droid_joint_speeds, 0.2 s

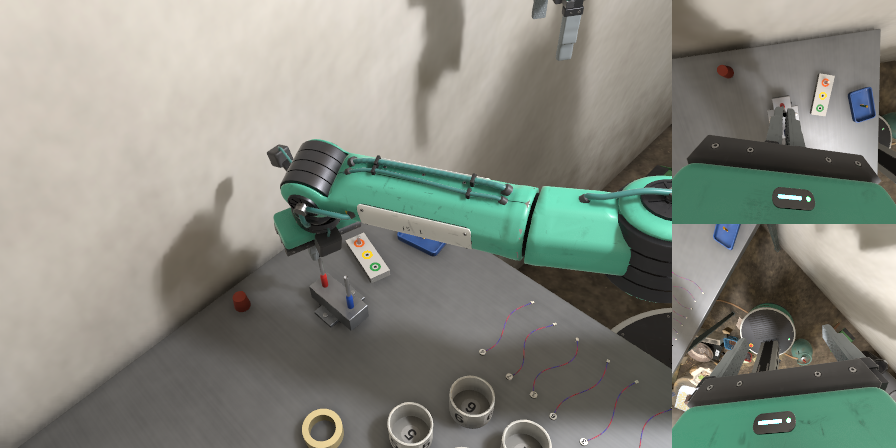R joints -27 133 43 124 -54 77 -125, 435 -249 299, 0 0 -100, 0 -100 0, 110. L joints 90 -4 -95 25 106 -74 -42, 826 -25 125, 10 -28 -95, -94 -34 0, 6. Torso joints 640. Camera 765 568 818, 3 -68 -73, -99 7 -11

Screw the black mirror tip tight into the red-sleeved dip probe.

[0.00, 0.00, 0.00, 0.00, 0.00, 0.00, 0.00, 0.00, 0.00, -0.01, 0.00, -0.02, 0.00, 0.00, -0.01, 1.00, 0.000]
